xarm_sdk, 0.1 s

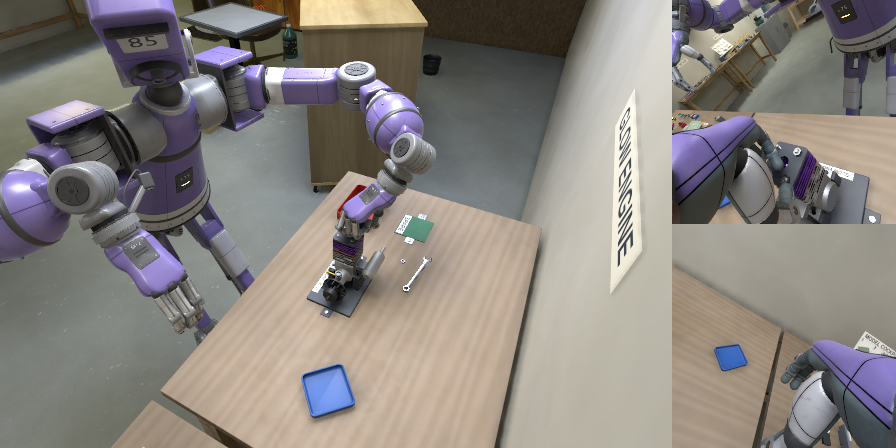R 428 -273 262, 0 0 -100, 100 -1 0, 69, tips 15 5 125, 21 89 125, 4 89 126, -12 89 122. L 508 126 158, 0 0 -100, 49 87 0, 10, tips 18 -29 107, 18 -65 108, 7 -43 72, -10 -40 64. Base. Camera 876 -425 796, -46 58 -68, 79 61 -1
right.set_servo_cartesian([428.2, -272.7, 262.1, -179.8, 0.0, 89.6])
right.set_gripper_position(610)
right.move_thumb(15.2, 4.9, 124.5)
right.move_index(21.3, 88.8, 125.4)
right.move_middle(4.3, 88.8, 125.5)
right.move_ring(-12.4, 88.9, 122.1)
left.set_servo_cartesian([507.6, 126.1, 157.6, -179.8, 0.1, 150.9])
left.set_gripper_position(87)
left.move_thumb(18.0, -29.2, 106.5)
left.move_index(17.6, -64.7, 107.9)
left.move_middle(6.6, -43.4, 72.0)
left.move_ring(-10.0, -40.0, 64.1)
base.move(0.0, 0.0, 0.0)

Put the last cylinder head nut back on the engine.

right.set_servo_cartesian([428.2, -272.7, 262.0, -179.8, 0.0, 89.6])
right.set_gripper_position(612)
right.move_thumb(15.4, 5.1, 124.5)
right.move_index(21.3, 88.7, 125.4)
right.move_middle(4.3, 88.7, 125.5)
right.move_ring(-12.3, 88.3, 122.1)
left.set_servo_cartesian([507.6, 126.1, 159.6, -179.8, 0.1, 150.9])
left.set_gripper_position(81)
left.move_thumb(17.9, -29.6, 106.6)
left.move_index(17.5, -65.1, 107.8)
left.move_middle(6.6, -43.0, 73.7)
left.move_ring(-10.0, -40.0, 65.8)
base.move(0.0, 0.2, 0.0)
